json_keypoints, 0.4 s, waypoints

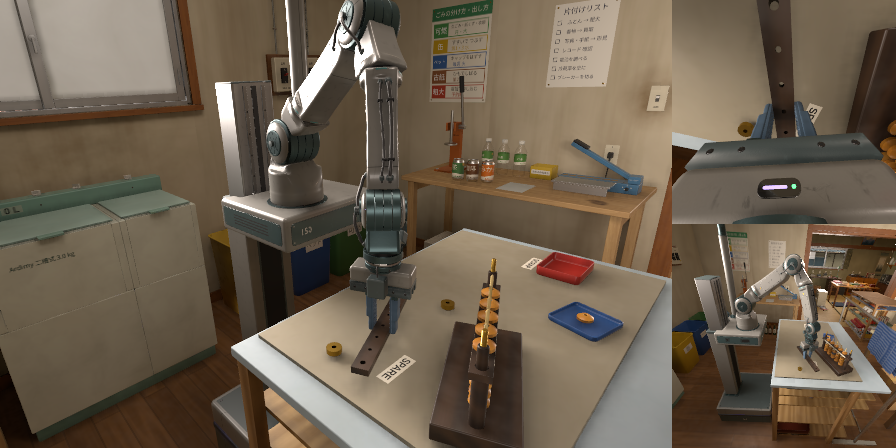R 488 -158 58, 0 0 -100, 93 38 0, 29. Base. Camera 901 -669 489, -68 66 -33, 70 71 -4
{"arm": {"points": [487.8, -158.5, 178.0, 464.8, -167.4, 58.0, 510.5, -148.6, 58.0]}, "base": [0.0, 0.0, 0.000]}

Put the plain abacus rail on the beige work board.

{"arm": {"points": [482.2, -158.9, 144.1, 467.8, -164.2, 24.1, 496.4, -152.5, 24.1]}}
